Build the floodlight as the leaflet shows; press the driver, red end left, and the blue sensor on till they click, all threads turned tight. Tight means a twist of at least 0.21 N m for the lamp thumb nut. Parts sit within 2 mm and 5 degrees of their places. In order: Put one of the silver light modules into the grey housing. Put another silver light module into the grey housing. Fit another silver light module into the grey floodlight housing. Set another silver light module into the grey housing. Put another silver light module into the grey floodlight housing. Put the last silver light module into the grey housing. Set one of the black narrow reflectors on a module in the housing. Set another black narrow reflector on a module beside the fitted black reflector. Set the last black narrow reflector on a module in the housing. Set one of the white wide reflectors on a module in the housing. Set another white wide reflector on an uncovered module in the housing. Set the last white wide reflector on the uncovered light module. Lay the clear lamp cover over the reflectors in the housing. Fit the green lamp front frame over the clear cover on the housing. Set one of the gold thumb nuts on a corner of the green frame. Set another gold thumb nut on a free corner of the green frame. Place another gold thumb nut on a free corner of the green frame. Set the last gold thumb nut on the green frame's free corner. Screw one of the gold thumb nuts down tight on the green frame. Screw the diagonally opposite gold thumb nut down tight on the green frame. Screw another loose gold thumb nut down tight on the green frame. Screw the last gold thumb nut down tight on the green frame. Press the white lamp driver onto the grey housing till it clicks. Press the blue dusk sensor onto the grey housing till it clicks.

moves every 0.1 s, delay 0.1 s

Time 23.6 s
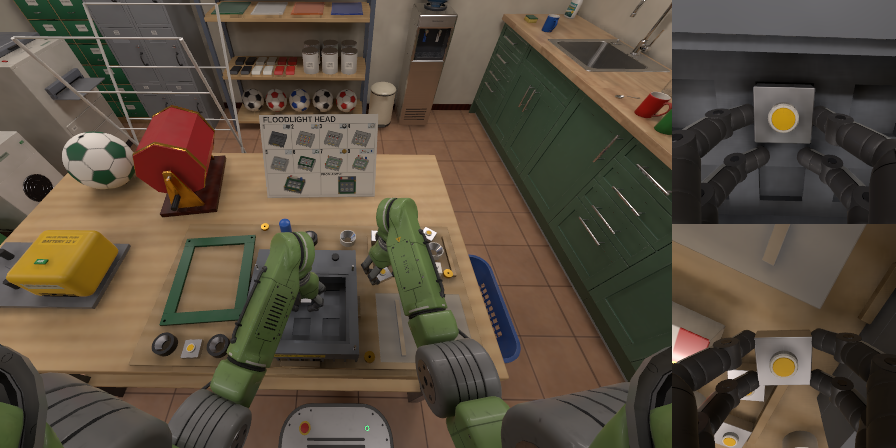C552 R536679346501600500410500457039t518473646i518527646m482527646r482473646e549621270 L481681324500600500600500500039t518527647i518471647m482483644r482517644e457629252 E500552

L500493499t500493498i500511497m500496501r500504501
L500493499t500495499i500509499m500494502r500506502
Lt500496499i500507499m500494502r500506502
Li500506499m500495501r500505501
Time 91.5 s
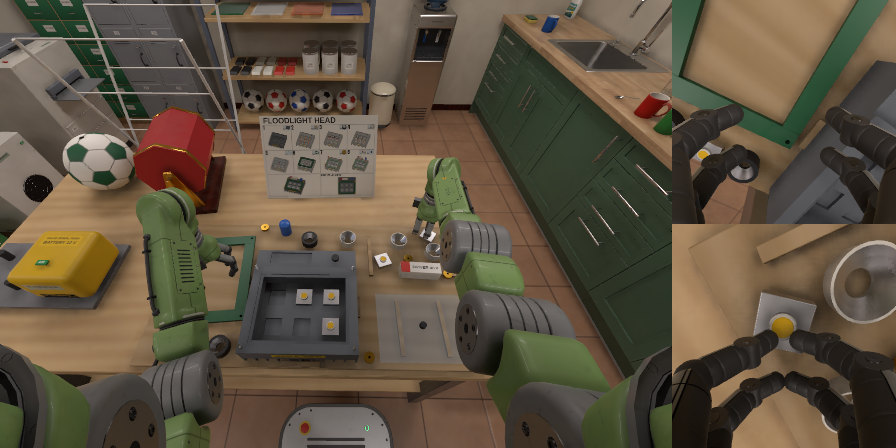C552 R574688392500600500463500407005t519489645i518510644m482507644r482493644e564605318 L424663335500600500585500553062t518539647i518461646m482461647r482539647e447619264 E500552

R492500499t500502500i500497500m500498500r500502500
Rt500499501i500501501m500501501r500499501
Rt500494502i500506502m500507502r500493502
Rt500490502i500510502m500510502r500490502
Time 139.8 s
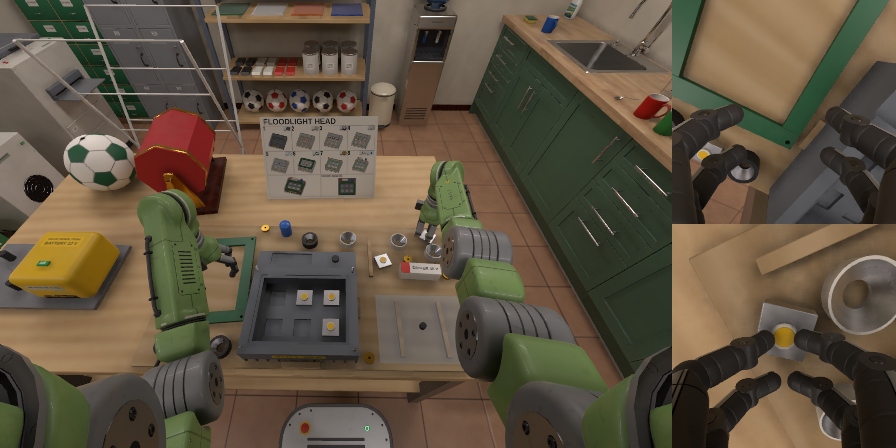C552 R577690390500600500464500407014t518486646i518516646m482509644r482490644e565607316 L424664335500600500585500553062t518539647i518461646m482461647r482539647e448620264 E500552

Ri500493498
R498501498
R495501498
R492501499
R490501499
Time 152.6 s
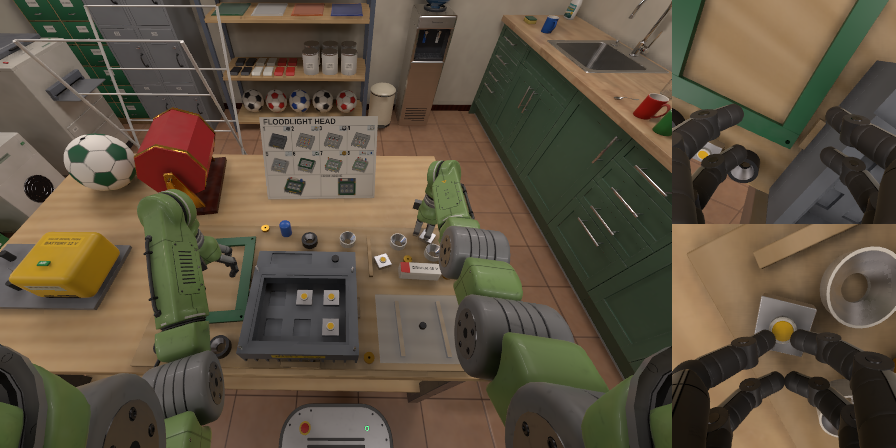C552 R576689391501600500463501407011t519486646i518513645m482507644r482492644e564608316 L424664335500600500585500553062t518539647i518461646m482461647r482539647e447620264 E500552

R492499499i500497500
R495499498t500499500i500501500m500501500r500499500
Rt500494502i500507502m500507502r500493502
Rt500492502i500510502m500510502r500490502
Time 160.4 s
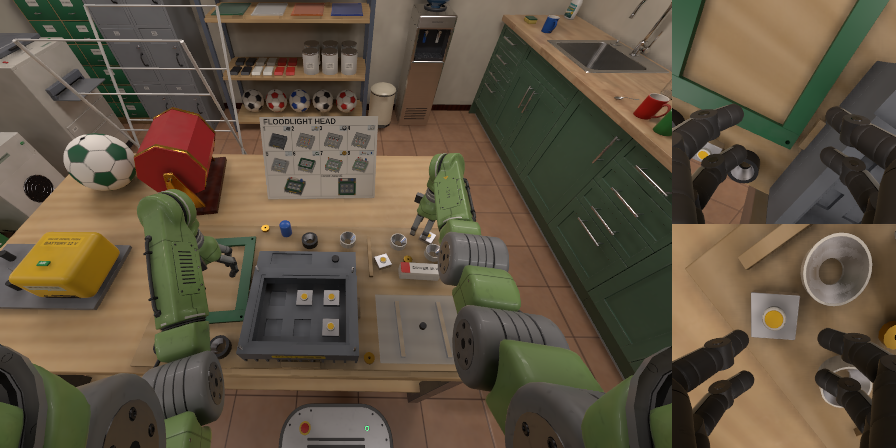C552 R575683390500600500448500414052t519466647i518534647m482534647r482466646e564610314 L424664335500600500585500553062t518539647i518461646m482461647r482539647e448620263 E500552

hold
R500499498500501500500
hold
hold
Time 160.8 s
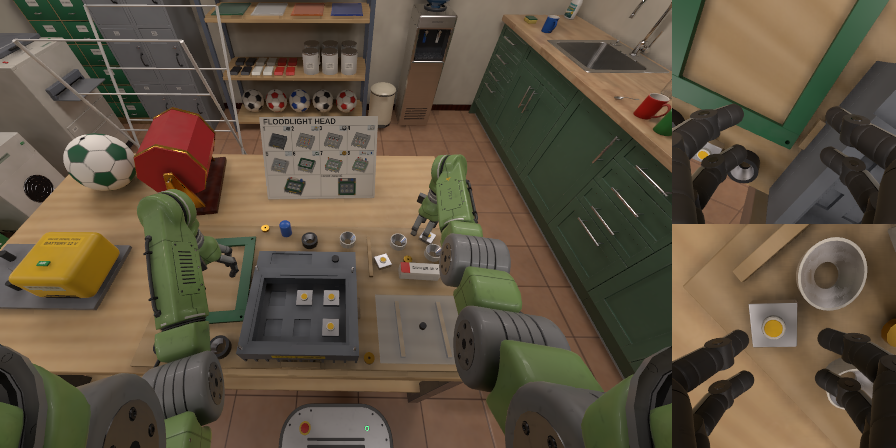C552 R576684389500600500441500420052t519466647i518534646m482534647r482466646e564610313 L424664335500600500585500553062t518539647i518461646m482461647r482539647e448620263 E500552

R500497499500499500500t500503500i500497500m500497500r500503500
R500497499500498500500t500509500i500492500m500492500r500508500
R501496499500495500500t500512500i500488500m500488500r500512500
R501496499500493500500t500505500i500495500m500495500r500505500
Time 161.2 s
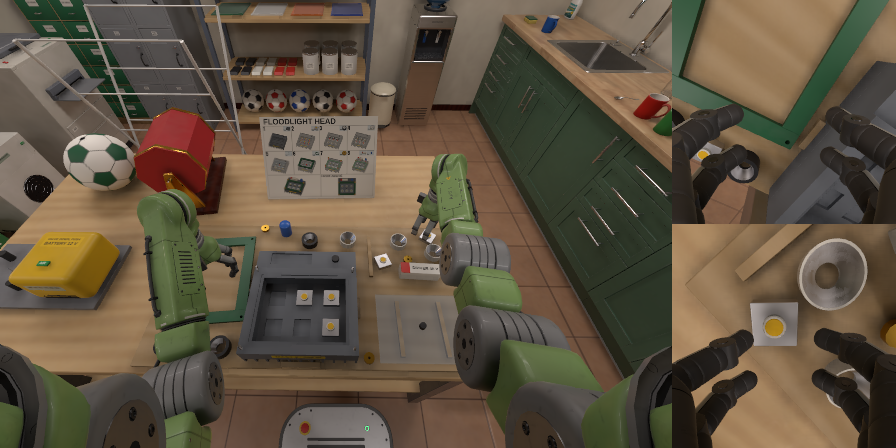C552 R576684389500600500442500418041t519472647i518529647m482529647r482471647e564610313 L424664335500600500585500553062t518539647i518461646m482461647r482539647e447620263 E500552

R501495500500490500500t500509498i500487497m500487497r500513497
R501495500500489500500t500503500i500498500m500498500r500502500
R501495499500489500500t500504499i500495499m500495499r500505499
R500496499500491500500t500513496i500483494m500483494r500517494
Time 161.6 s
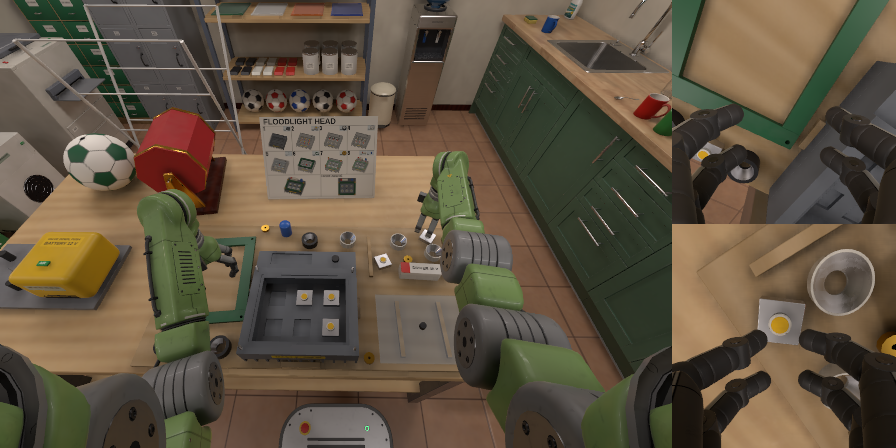C552 R577682390500600500453500412023t519480646i518519645m482519645r482481645e565608314 L424664335500600500585500553062t518539647i518461646m482461647r482539647e448620263 E500552

R500498499500493500500t500502500i500497500m500497500r500503500
R500498499501496500500t500496502i500505502m500505502r500495502
hold
Ri500505502
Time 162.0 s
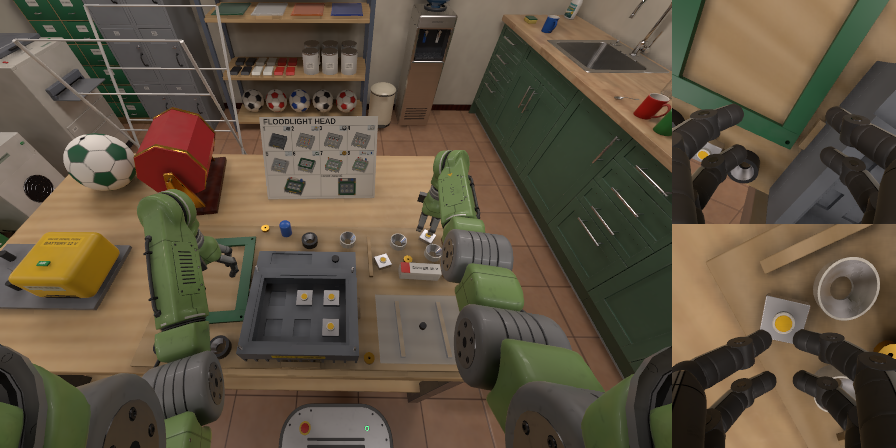C552 R577681390500600500463500407019t519482646i518517645m482517646r482483645e565608314 L424664335500600500585500553062t518539647i518461646m482461647r482539647e448620263 E500552

Rr500498501
hold
R500500499
R500504498500499500500
R500508498
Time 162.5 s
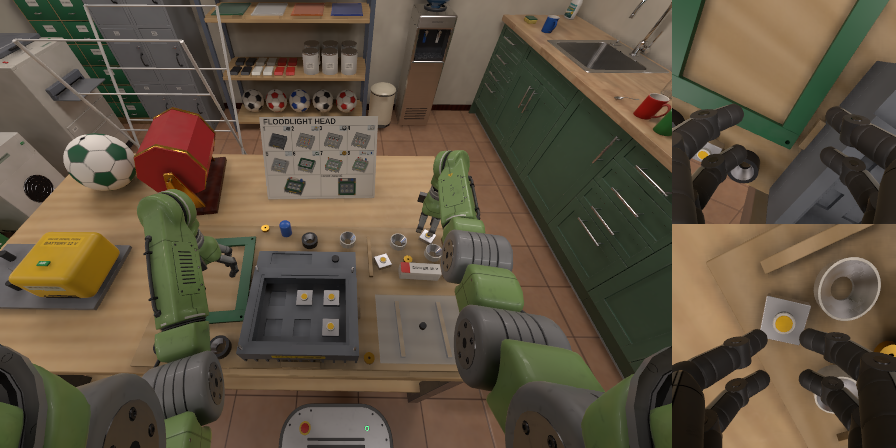C552 R577681390500600500463500407024t519480647i518520647m482520646r482480647e565608314 L424664335500600500585500553062t518539647i518461646m482461647r482539647e448620263 E500552

R500513498
R500514498
R500514498
R500511498500500499500
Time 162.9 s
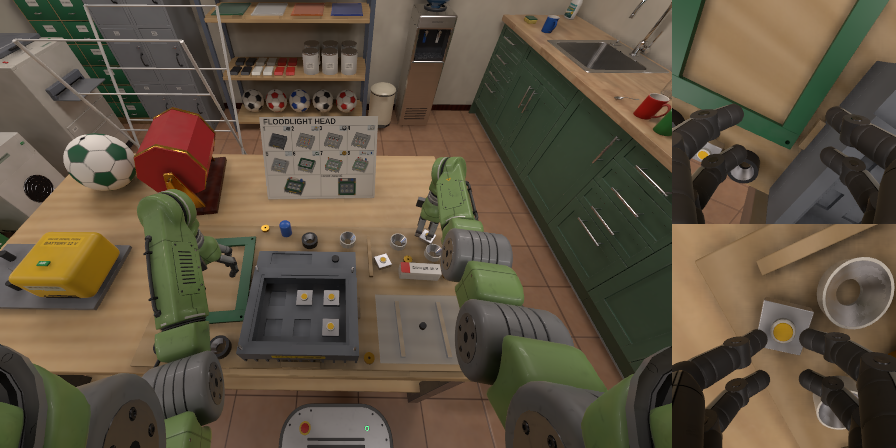C552 R577687390500600500463500407024t519480647i518520647m482520646r482480647e565608315 L424664335500600500585500553062t518539647i518461646m482461647r482539647e447620263 E500552

R500506499
R499502498500500500500
hold
Rt500501500i500497500m500498500r500503500
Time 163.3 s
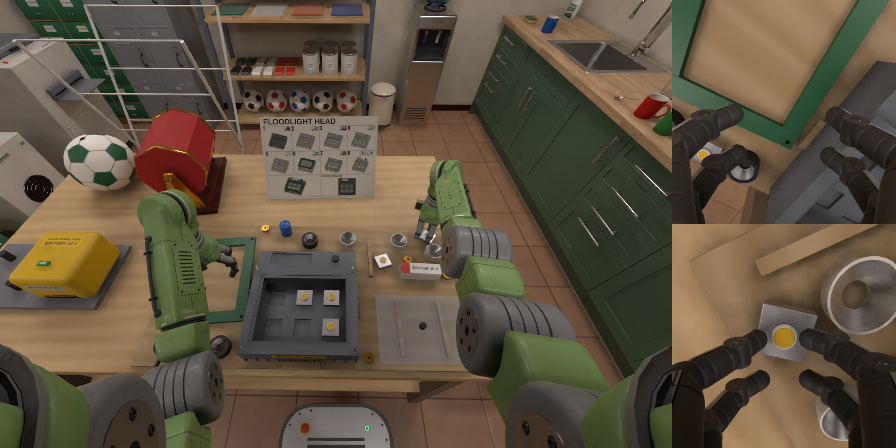C552 R577689390500600500463500407024t519480647i518519647m482520646r482480647e565607316 L424664335500600500585500553062t518539647i518461646m482461647r482539647e448620264 E500552

Ri500495500m500496500r500505500
Rm500496500r500505500
Ri500496500m500496500r500504500
Rt500507498i500491497m500493498r500508497
hold
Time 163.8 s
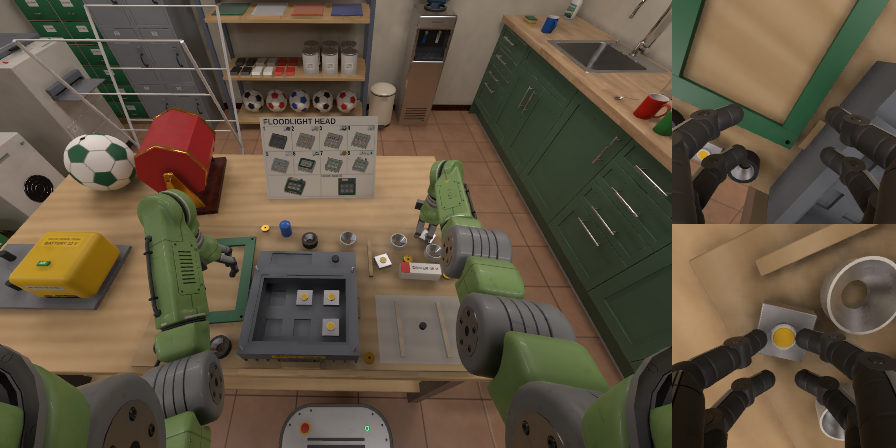C552 R577689390500600500463500407021t519480647i518517647m482516646r482485647e565607316 L424664335500600500585500553062t518539647i518461646m482461647r482539647e448620264 E500552

Rt500507498i500491497m500494498r500507498
Rr500504499
hold
hold
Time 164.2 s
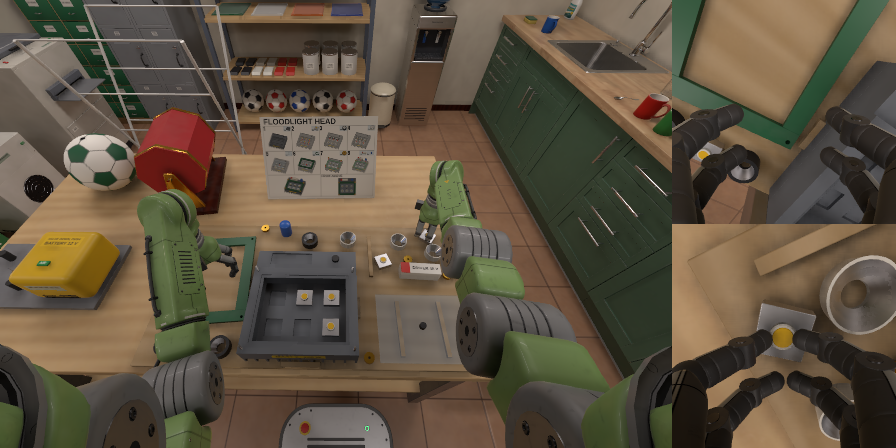C552 R577690390500600500463500407014t519484646i518515646m482509644r482493644e565608316 L424664335500600500585500553062t518539647i518461646m482461647r482539647e448620264 E500552

hold
R497500499
R494500500
R491501500
R489501500
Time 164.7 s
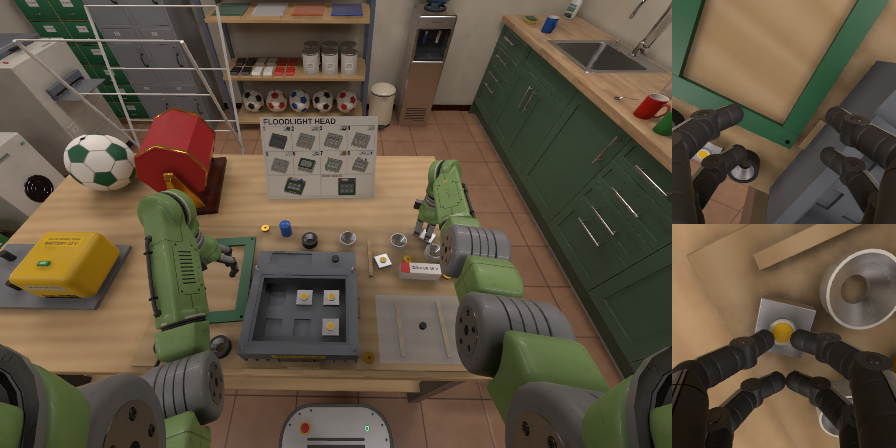C552 R576689391500600500463500407010t519486645i518512645m482509644r482493644e564607317 L424664335500600500585500553062t518539647i518461646m482461647r482539647e447620264 E500552

R490501500t500503499i500494498m500498499r500502499
R492499500i500498500r500501500
Rt500499501i500502501m500499500
Rt500497501i500504501m500501500r500499500
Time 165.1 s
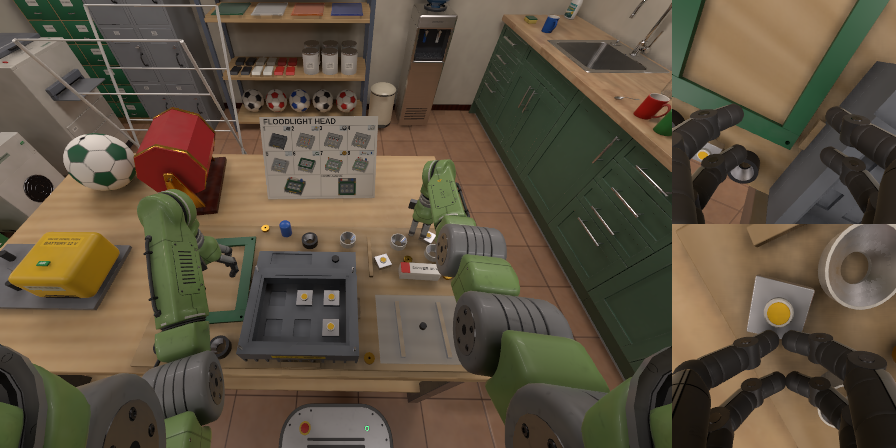C552 R572690391500600499463500407002t519489644i518507644m482508644r482494644e563607317 L424664335500600500585500553062t518539647i518461646m482461647r482539647e448620263 E500552

Rt500495501i500506501m500505501r500496501
Ri500505500r500495500
Rt500497500i500504500
Rt500497500i500503500m500503500r500497500
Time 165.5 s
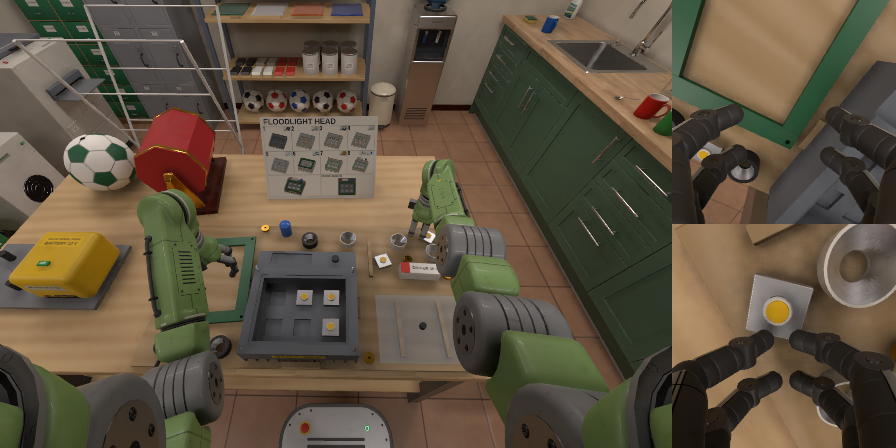C552 R572690391500600500463500407012t519485645i518513645m482512645r482490644e562607317 L424664335500600500585500553062t518539647i518461646m482461647r482539647e448620263 E500552

R499494498t500490501i500509501m500509501r500489501
R500488498t500481501i500515501m500515501r500483502
R501486498500501500500t500482501i500517501m500518501r500481502
R502489497500503500500t500491501i500513501m500513501r500486501
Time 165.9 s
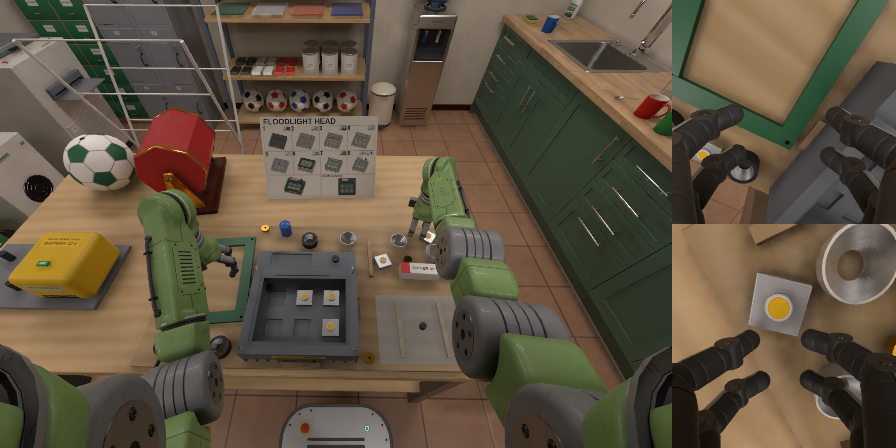C552 R572687391500600500463500407038t519471646i518524646m482523646r482477646e562608316 L424664335500600500585500553062t518539647i518461646m482461647r482539647e448620263 E500552

R504490496500507500500
R506491495500510500500t500501500
R508495495500513500500m500502500
R509498495500514500500m500501500
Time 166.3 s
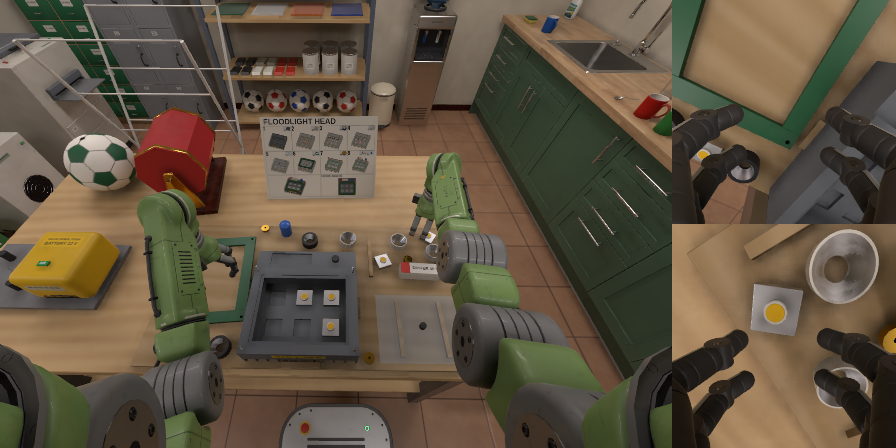C552 R574683390500600500453500412052t519466647i518533646m482533647r482467646e563609314 L424664335500600500585500553062t518539647i518461646m482461647r482539647e448620263 E500552

R507500495500511500500
R504501496500507500500
R502500498
R501499499500501500500
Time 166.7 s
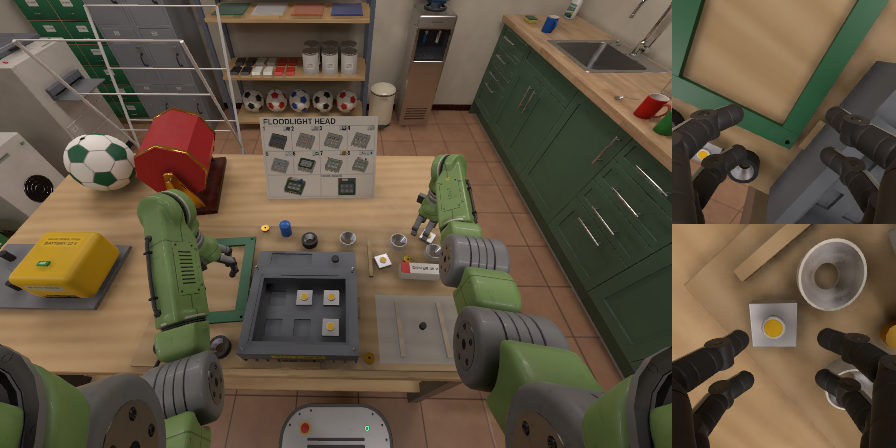C552 R576684389500600500442500419052t519466646i518534646m482534647r482467646e564610313 L424664335500600500585500553062t518539647i518461646m482461647r482539647e447620263 E500552

hold
hold
R499498498500499500500t500505500i500495500m500495500r500505500
R500497498500498500500t500511500i500489500m500489500r500511500
R500497499500495500500t500512500i500488500m500488500r500512500
